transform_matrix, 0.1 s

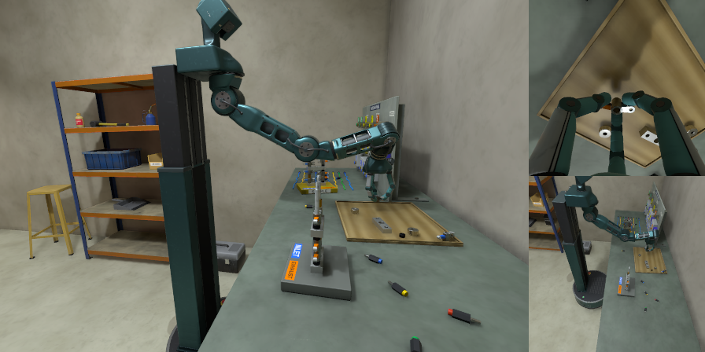R 632 43 59, 7 -3 -100, 25 -97 5, 21, tips 0 -19 152, 15 9 152, -17 10 152. Base. Camera 412 -929 342, -21 96 -20, 98 21 -3
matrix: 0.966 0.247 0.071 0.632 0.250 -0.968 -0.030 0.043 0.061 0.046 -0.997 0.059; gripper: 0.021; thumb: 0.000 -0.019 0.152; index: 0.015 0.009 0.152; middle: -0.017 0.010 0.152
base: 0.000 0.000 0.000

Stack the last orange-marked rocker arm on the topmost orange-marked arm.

matrix: 0.903 0.332 0.272 0.665 0.369 -0.925 -0.095 0.005 0.220 0.186 -0.958 0.080; gripper: 0.006; thumb: 0.000 -0.018 0.151; index: 0.014 0.008 0.151; middle: -0.014 0.008 0.151
